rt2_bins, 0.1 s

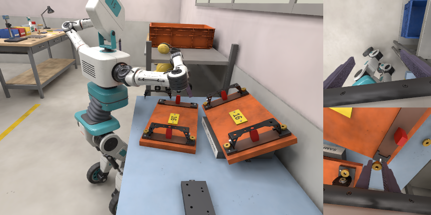R 419 -389 981, 33 -24 -91, 58 81 -1, 27. L 270 330 1110, 0 0 -100, 87 -50 0, 128. Base. Camera -512 -1105 1497, 61 64 -47, 74 -67 4

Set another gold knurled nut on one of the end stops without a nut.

0 139 124 127 128 129 134 254 128 128 128 128 128 128 0 128 128 128
